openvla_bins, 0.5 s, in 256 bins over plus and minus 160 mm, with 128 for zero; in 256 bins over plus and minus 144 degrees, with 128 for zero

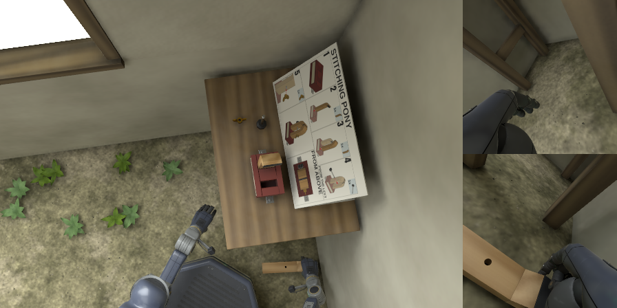R 350 546 2073, 1 20 98, -6 -98 20, 32, tips 15 13 125, 15 75 126, 6 44 74, -10 40 66, -21 39 60. L -108 303 1899, 1 17 99, -51 85 -14, 96, tips 15 12 123, 21 -106 124, 4 -106 125, -13 -107 122, -28 -104 102. Base. Camera 2169, 0 -18 -98

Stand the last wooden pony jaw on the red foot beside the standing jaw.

128 126 117 128 128 128 40 129 136 127 129 120 126 128 128 123 128 128 124 128 129 124 128 128 128 128 128 128 255 128 128 128 128 128 128 128 128 128 128 128 128 128 128 128 128 128 128
